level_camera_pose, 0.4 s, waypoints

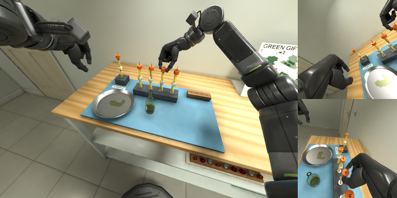R 77 218 432, -25 93 -26, -70 1 72, 11, tips 15 29 125, 15 66 126, 6 44 70, -10 41 61, -22 40 56. L -207 156 323, -11 94 33, -6 33 -94, 9, tips 15 -29 124, 15 -64 125, 6 -44 74, -9 -40 66, -21 -39 59. Base. Head -8 35. Camera 407, 2 70 71, 100 -2 0
R519555358475593474430501572011t500500500i500500500m500500500r500500500l500500500 L448539331489594533494533406009t500500500i500500500m500500500r500500500l500500500 B500500500 E500500

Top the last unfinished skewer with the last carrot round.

R520552359475593474430501572016t500496500i500503500 Ll499500500
